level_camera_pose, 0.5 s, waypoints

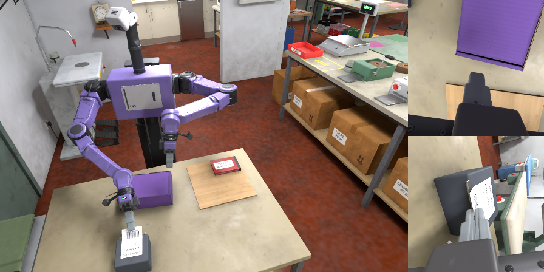R -322 873 602, 27 43 -86, 8 -90 -43, 1. L -189 781 858, -11 96 -27, -10 26 96, 0. Base. Camera 962, -3 59 81, 100 4 0
R420718401527543414508410457001 L453695465489596473490526596000 B500500500

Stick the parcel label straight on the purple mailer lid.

R419711404527543414508410457000
